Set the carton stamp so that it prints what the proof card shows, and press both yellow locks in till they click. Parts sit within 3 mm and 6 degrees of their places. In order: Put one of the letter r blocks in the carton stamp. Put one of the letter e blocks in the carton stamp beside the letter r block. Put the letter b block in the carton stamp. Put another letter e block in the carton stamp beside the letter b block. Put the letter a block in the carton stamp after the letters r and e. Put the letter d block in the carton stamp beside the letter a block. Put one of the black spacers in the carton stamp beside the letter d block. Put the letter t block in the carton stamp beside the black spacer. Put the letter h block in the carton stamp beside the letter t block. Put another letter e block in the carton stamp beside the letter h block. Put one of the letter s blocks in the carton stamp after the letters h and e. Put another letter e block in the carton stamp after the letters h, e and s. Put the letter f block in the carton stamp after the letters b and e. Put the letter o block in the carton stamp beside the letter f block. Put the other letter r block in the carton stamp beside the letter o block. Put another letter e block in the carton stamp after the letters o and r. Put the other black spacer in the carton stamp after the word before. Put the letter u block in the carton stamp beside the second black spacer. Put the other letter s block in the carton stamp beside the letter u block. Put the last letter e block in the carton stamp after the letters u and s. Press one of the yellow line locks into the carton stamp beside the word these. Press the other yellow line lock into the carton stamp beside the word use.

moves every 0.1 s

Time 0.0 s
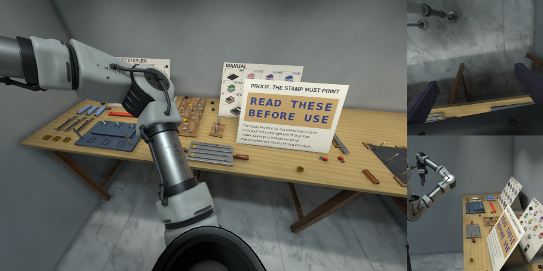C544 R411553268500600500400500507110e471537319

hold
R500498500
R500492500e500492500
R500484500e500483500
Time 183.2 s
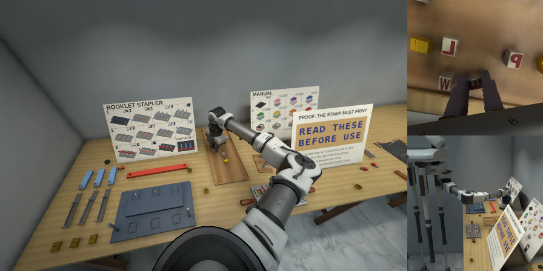C544 R516653380500600500558500418019e568592306

hold
hold
R500494500
R500488500
R500483500
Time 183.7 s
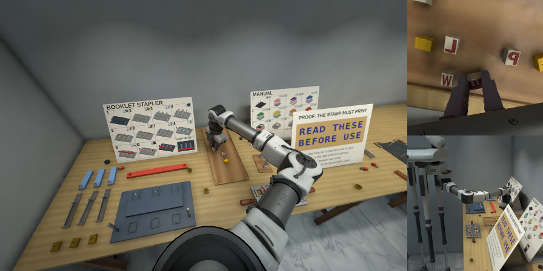C544 R516649380500600500558500418019e568591306

R501481498499498500500
R506485491499490500500
R512490481500480501500
R519492472500470501500
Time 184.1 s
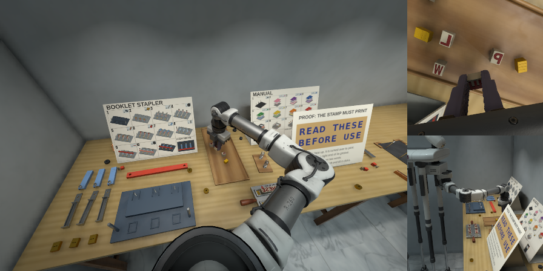C544 R519644376500600500569500428019e572588303

R523493466499463500500
R525495462499460500500e523499465
R525497461499459500500
R526498461500459500500
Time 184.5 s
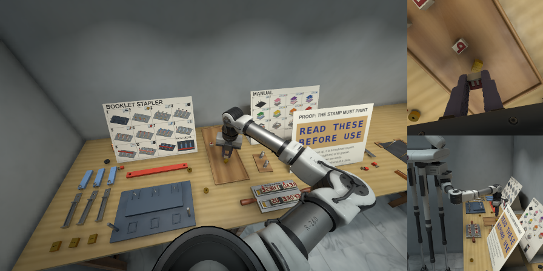C544 R530641358500600500599500485019e582586287

R526498461499459500500
R526499461499459500500
R526500461499458500500
R526500461499458500500e512501452
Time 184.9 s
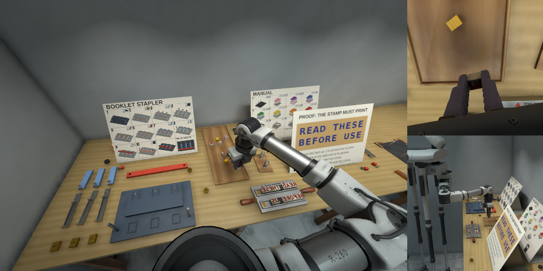C544 R540641343500600500593500537019e589585268

R526500461499458500500e509502451
R526500461499459501500e506500450
R526500461499459500500e504498447
R526501461500458500500e500498447
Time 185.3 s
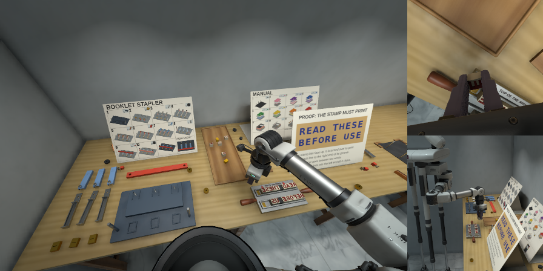C544 R552641324500600500548500588019e592585246

R526501462500458500500e496499450
R524501464499462500500
R521502468499466500500
R516503476499474500500
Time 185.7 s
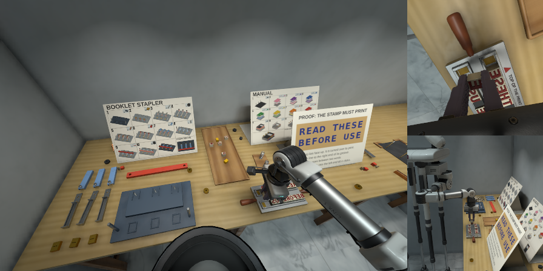C544 R561642311500600500501500600019e590585225

R511502484500482500500
R506501491500490500500
R503501495500495500500
hold
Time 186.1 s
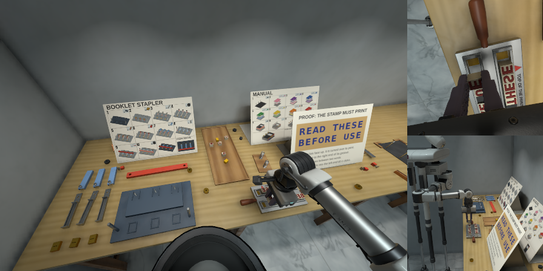C544 R565643306500600500482500598019e588584219

R500500500500499500500
hold
hold
R500506500
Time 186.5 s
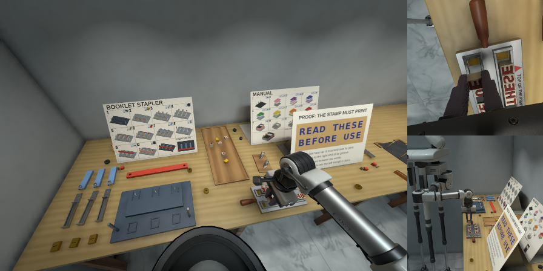C544 R565643306500600500482500598019e588584219

R500512500
R500514500
R501512500
R502509500
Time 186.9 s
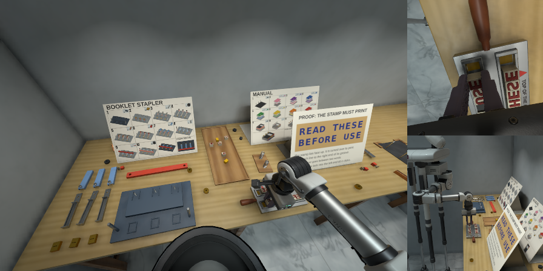C544 R565648306500600500482500598019e588587219

R502506500
R502504500
R501503500
R500502500
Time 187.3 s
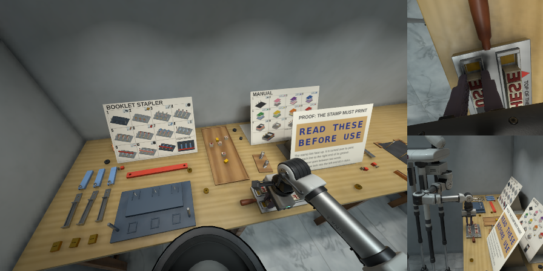C544 R565650306500600500482500598019e588587219

Re500503500
hold
hold
R500500500500500500514
R500500500500500500509
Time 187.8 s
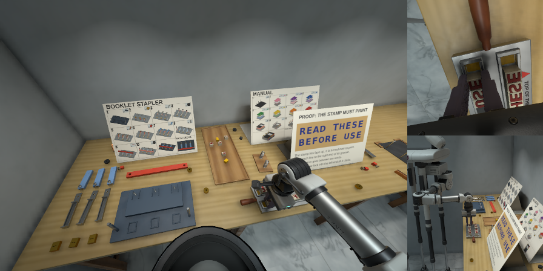C544 R565649306500600500482500598019e588588219

hold
hold
hold
hold
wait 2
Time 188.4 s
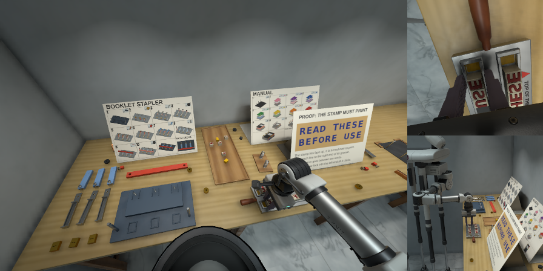C544 R565649306500600500482500598028e588588219

R500496500
R500491500
R500487500
R499487503500501500500
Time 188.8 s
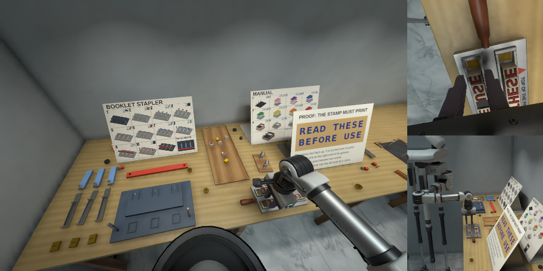C544 R565645306500600500482500598028e588586219

R491490513500507500500
R482493526500514500500
R474497539500520500500
R469498547500525500500e508503563
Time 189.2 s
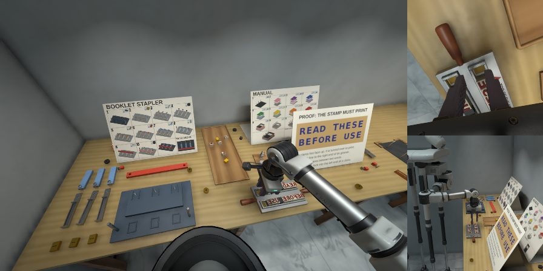C544 R557643319500600500505500600028e591585232

R466499551500527500500e503507569
R464500553500528500500
R464501553500528500500
R464502552501528500500
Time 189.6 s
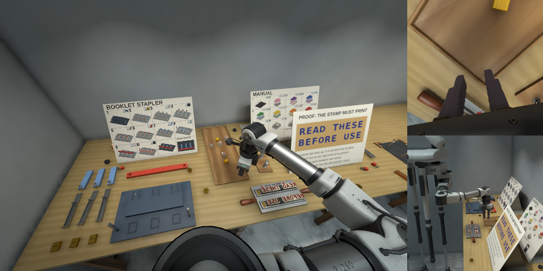C544 R542643341500600499545501589028e591587262

R467504548501526499500
R471505543501523499500
R479505533501517500500
R486505522501512500500
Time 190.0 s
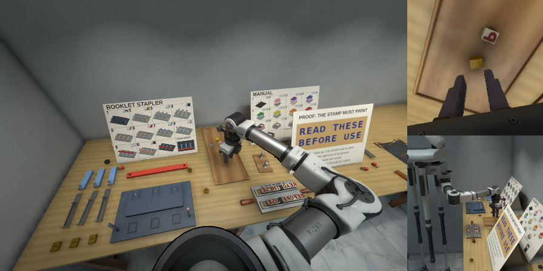C544 R531645358500600500569500572028e584588284

R492504512501507500500
R496502507501503500500
R499500503500501500500
hold
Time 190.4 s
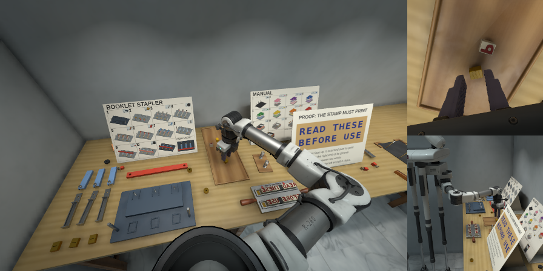C544 R529646361500600500573500569028e582588288

hold
hold
R501507500
R501513501
R501514501
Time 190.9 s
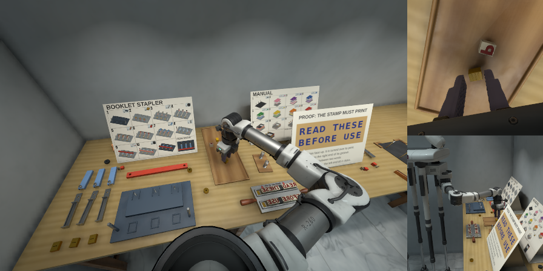C544 R529648361500600500573500569028e582589288

R500512500
R500508499
R500505500
hold
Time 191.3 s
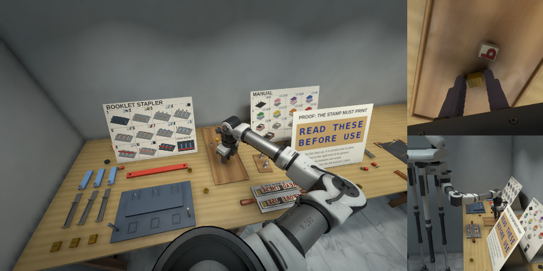C544 R529652361500600500573500569028e581591288

hold
R500500500500500500472
hold
hold
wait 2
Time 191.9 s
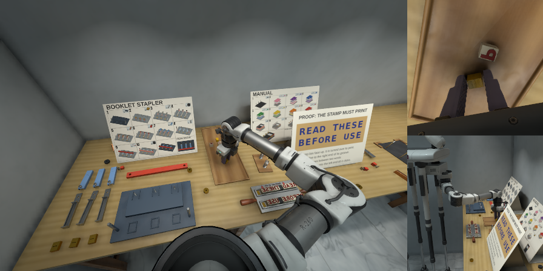C544 R529652361500600500573500569020e581591288

hold
hold
hold
R500494500
R500488500
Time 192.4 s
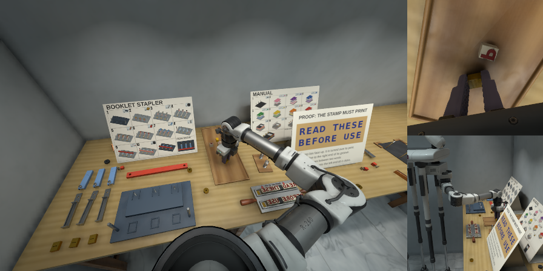C544 R529652361500600500573500569019e581591288

R500483500
R501481498500499500500
R509484487500491500500e508496485
R518488474500482501500
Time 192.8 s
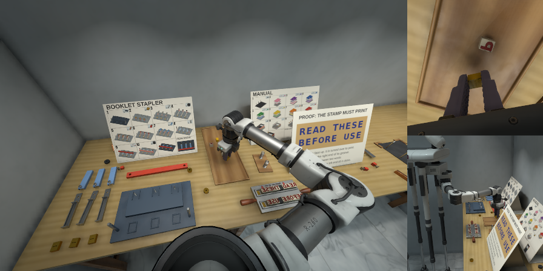C544 R531644358500600500569500573019e583588285

R527491461500475501500
R533492454500469500500
R535495449499466500500
R536498447499466500500
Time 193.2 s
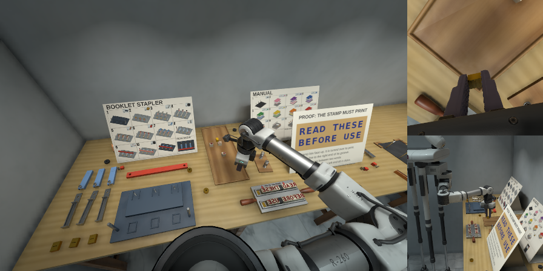C544 R544641340500600501532499595019e591586263

R534501450499468500500
R530502456499471500500e502502442
R523503467499478500500
R516503478499485500500
